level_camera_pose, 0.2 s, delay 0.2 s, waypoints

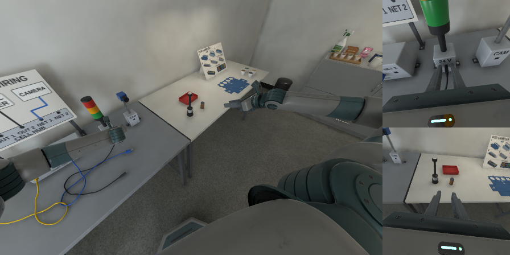R 224 463 619, -51 57 64, 78 0 62, 34. L -508 618 523, -59 59 55, 68 0 74, 28. Base. Head -26 47. Camera 680, 0 73 68, 100 0 0
R556616405449557564578500562034 L373654381441559555568500574028 B500500500 E500500

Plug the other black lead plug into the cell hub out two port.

L373654380441559554568500574028
